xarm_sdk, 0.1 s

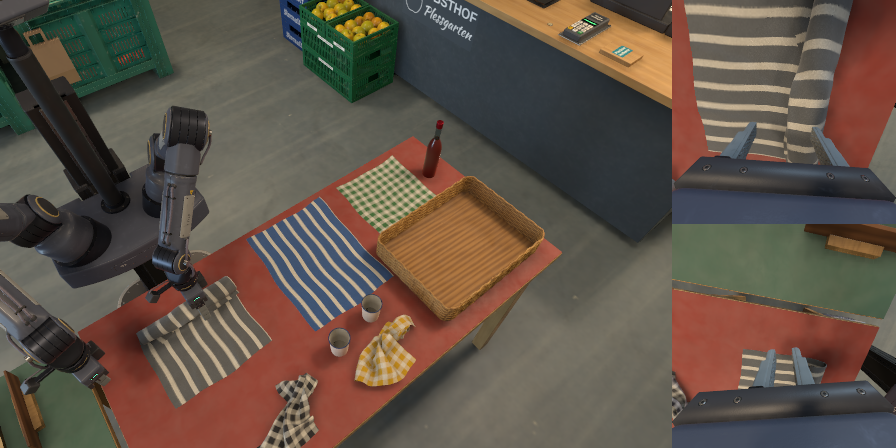R 508 -236 172, -1 0 -100, -97 -25 0, 22. L 435 37 79, 9 0 -100, -100 1 -9, 77. Base. Camera 1118 1 1216, -47 36 -80, 62 78 -1
right.set_servo_cartesian([507.8, -235.5, 171.5, 179.7, 0.1, -75.6])
right.set_gripper_position(172)
left.set_servo_cartesian([434.8, 37.4, 79.2, -174.7, 0.0, -90.6])
left.set_gripper_position(597)
base.move(0.0, 0.0, 0.0)

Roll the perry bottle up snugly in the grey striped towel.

right.set_servo_cartesian([507.8, -235.7, 171.4, 179.7, 0.1, -75.6])
left.set_servo_cartesian([414.8, 37.8, 78.5, -170.2, 0.0, -90.6])
left.set_gripper_position(625)
